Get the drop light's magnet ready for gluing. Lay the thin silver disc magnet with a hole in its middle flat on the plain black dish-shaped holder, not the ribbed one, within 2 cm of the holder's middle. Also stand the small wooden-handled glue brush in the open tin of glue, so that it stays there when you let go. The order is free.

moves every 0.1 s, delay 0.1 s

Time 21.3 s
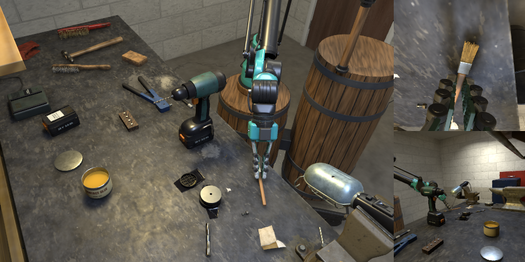C544 R557700410499586449600500499008

hold
hold
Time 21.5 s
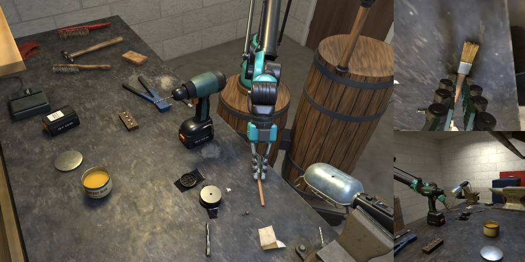C544 R557701410499586450600500499008

R500498501500500500515
hold
hold
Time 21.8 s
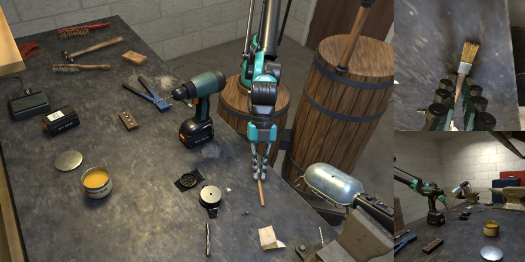C544 R557700410499586450600500499008

hold
hold
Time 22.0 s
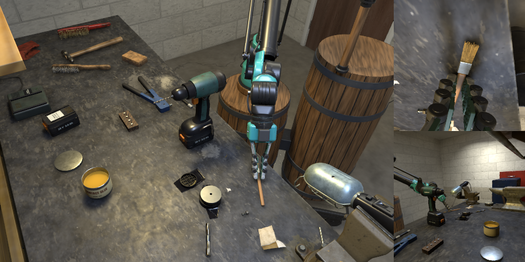C544 R557700410499586450600500499012

hold
hold
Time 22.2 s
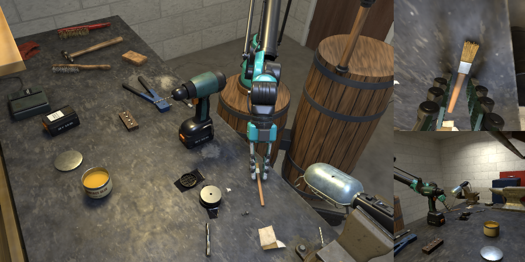C544 R557700410499586450600500499024

hold
R501499499
R501496493501500500500
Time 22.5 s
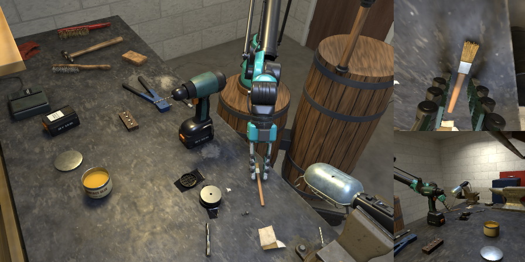C544 R557700410499586450600500499024

R501493485
R501494477502500500500
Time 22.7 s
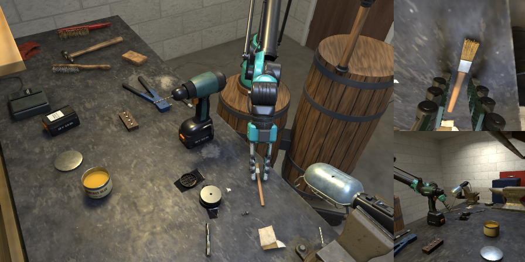C544 R557700409499587450600500499024

R500496472503500500500
R500499471
